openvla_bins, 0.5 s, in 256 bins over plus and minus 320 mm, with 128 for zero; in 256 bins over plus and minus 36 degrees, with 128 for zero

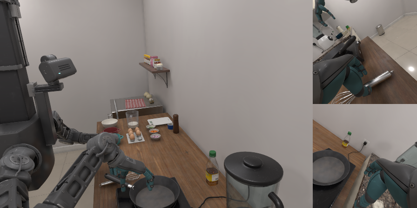R -75 307 830, 5 95 30, 98 -11 19, 80, tips 15 -1 125, 21 93 126, 4 94 126, -13 95 122. L -250 426 1300, 7 97 23, -28 -21 94, 37, tips 15 -22 124, 21 -73 125, 4 -75 125, -12 -75 122. Base. Camera 827, -5 -95 -30

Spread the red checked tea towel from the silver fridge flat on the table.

128 128 128 128 128 128 211 128 128 128 128 128 128 128 128 128 128 128 128 128 137 130 128 128 128 96 128 129 128 128 128 128 128 129 128 128 128 128 128 128 128
